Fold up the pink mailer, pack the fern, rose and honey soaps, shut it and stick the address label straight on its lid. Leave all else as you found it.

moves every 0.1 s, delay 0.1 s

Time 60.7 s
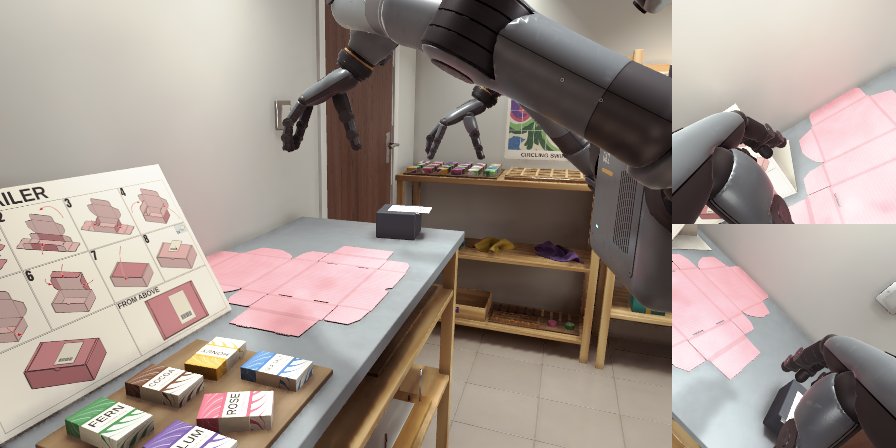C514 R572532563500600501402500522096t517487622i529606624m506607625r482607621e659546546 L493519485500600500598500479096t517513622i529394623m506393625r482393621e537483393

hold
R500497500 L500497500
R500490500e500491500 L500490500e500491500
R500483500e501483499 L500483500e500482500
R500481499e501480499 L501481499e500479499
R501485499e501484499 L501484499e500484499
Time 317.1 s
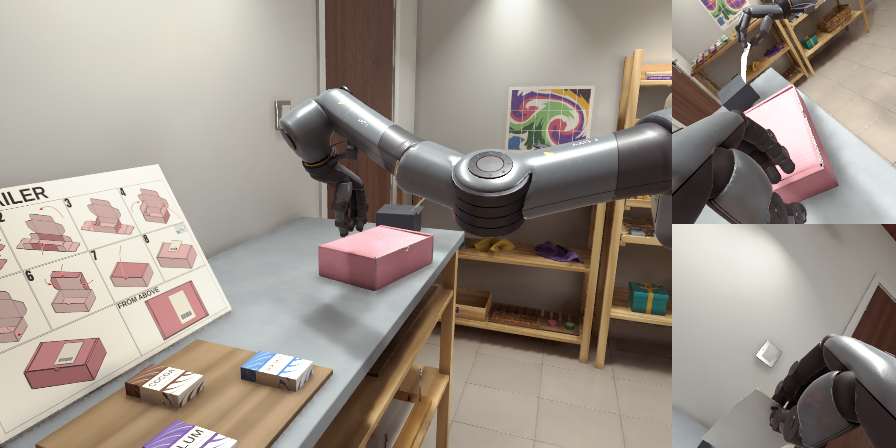C514 R562552572425550544458413526000t517541622i524554623m506555624r487551620e695545574 L504560489506600497451500413030t517476623i526430625m506430625r485430621e549529411

R468496453501513500500e437553481
R468498454500509500500
R468500455500505500500
R468501456
R469502456
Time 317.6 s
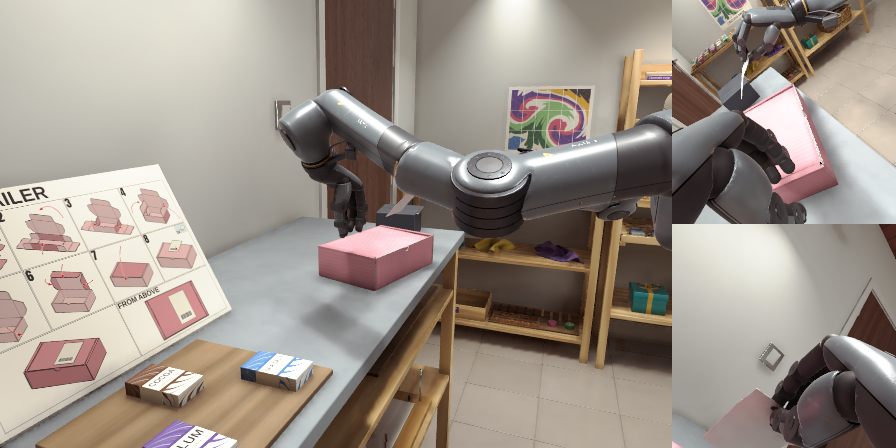C514 R546551550432549555462413531000t517541622i524554623m506555624r487551620e663566562 L504559489506600497451500413030t517476623i526430625m506430625r485430621e549529411

R470502456500500500500
R470502456
R469502457
R471502460
R483502475
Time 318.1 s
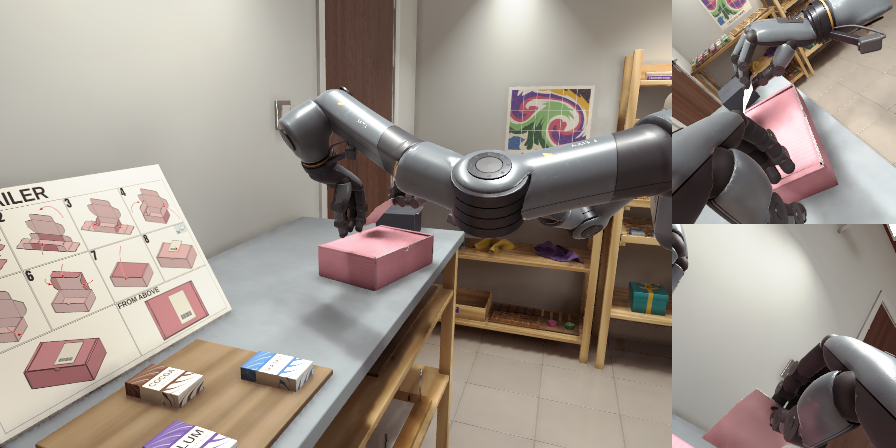C514 R528552526433550555462413532000t517541622i524554623m506555624r487551620e640569545 L504559489506600497451500413030t517476623i526430625m506430625r485430621e549529411

hold
hold
hold
hold
hold
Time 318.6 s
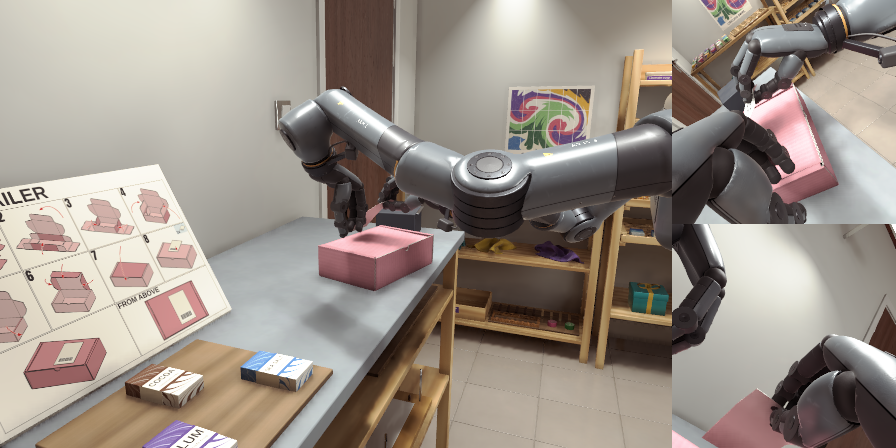C514 R526552522433550555462413532000t517541622i524554623m506555624r487551620e638569544 L505559489506600497451500413030t517476623i526430625m506430625r485430621e549529411

L499500499
Rt500507498i500495499m500496498 L499500500
L499500500
hold
hold
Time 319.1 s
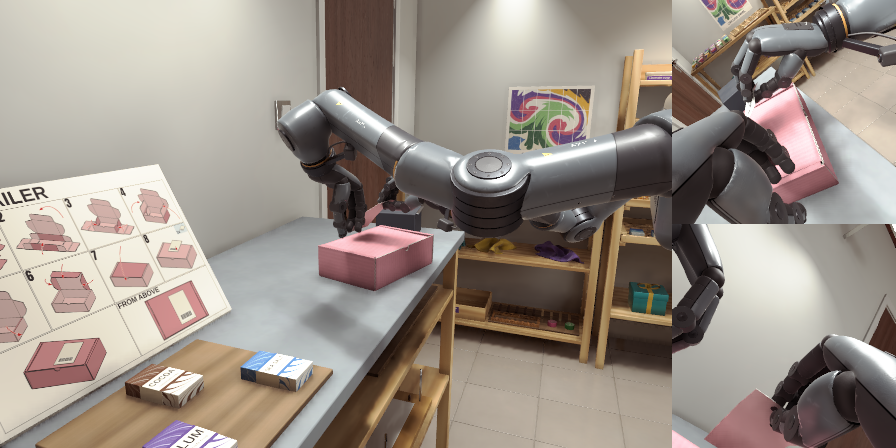C514 R526552522433550555462413532000t517541622i524553624m506554623r487551620e639569544 L504560489506600497451500413030t517476623i526430625m506430625r485430621e548529411

R500506500 L496501520
R500512500 L493502541
R501515501e503501501 L494503549
R503514499 L499504547
R506512496 L511505543
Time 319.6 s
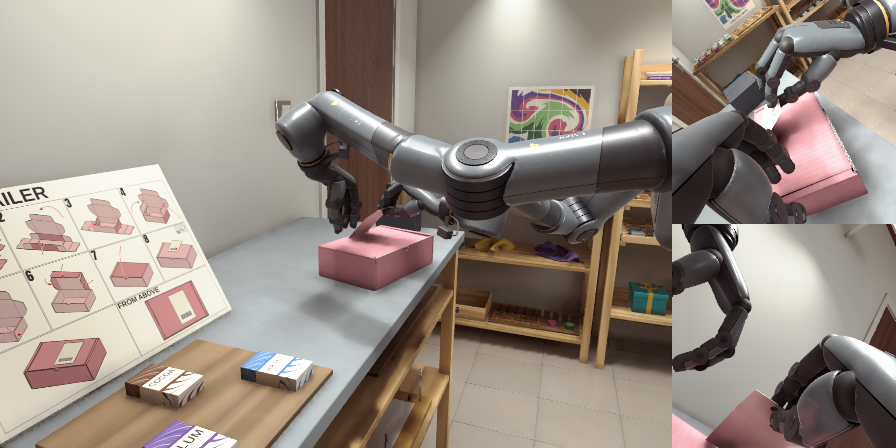C514 R526558522433550555462413532000t517541622i524553624m506554623r487551620e640570544 L502561505507600497451501413030t517476623i526430625m506430625r485430621e549524432

R507512494 L523506539500500501500
R507513493 L529507537e505506513
R506513495 L527510535e505505512
R505513496 L517518522
R505512496 L506526507
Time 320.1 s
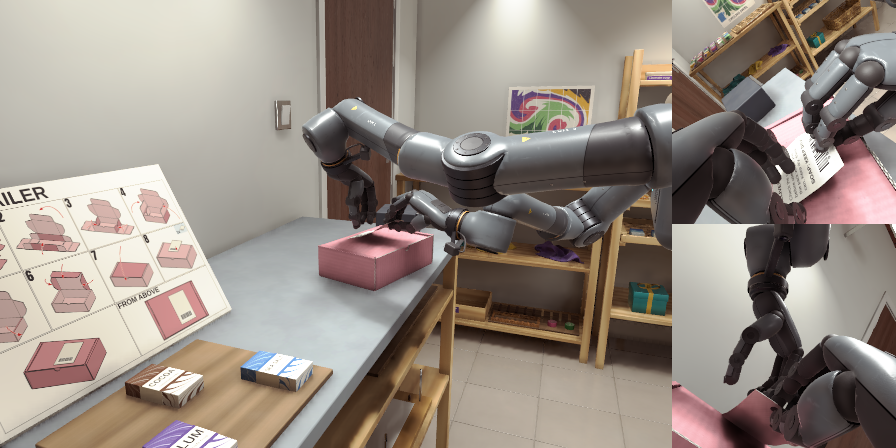C514 R529565519433550555462413532000t517541622i524553624m506554623r487551620e643573542 L514565525506600496451500413030t517476623i526430625m506430625r485430621e552527440

R503507497 L501524499
L499514498
L500507499
hold
hold
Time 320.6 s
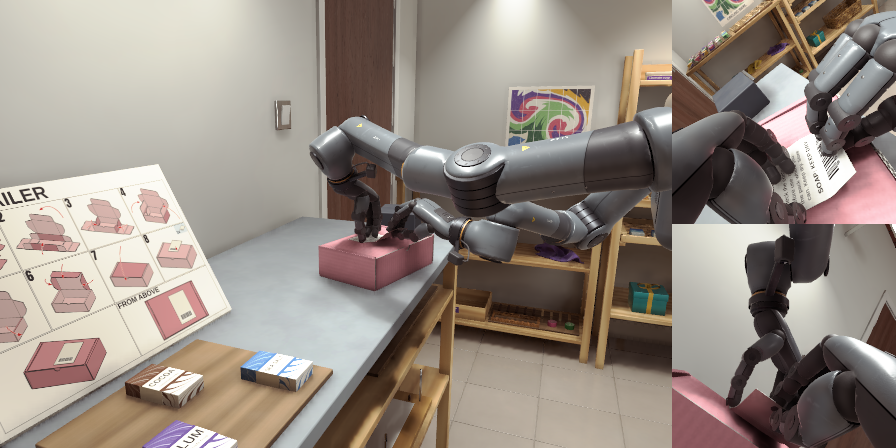C514 R530568519433550555462413532000t516540623i524553624m506554623r487551620e644573542 L515573526506600497451501413028t517476623i525431624m506431624r485430621e553530440

L498506498m500498501
Rt502509497i500495498 Li500498500
Lm500498501
Rt501507498i500496498m500497499 Li500498501
Rt500502500i500499500m500499500 Li500497501m500497501
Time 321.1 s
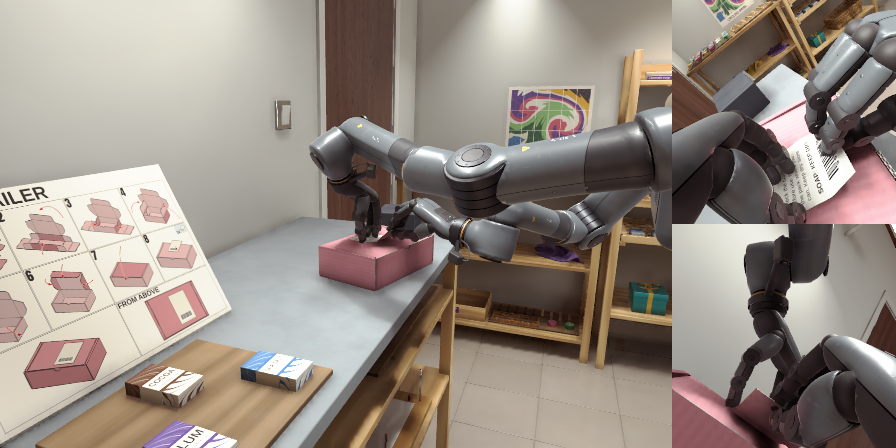C514 R530567519433550555462413532000t517540623i524553624m506554623r487551620e644573542 L515573526506600498451501413029t517477623i526431624m506431624r485430621e553530440

Rt500499500i500501500m500501500
Rt500499500i500501500m500502500r500502500 Lm500497502
Rt500498500i500502500m500502500r500503500
Rt500498499i500503500m500503500r500504500 Li500497501
Rt500494499i501507500m500506500r499508500 Lm500497502
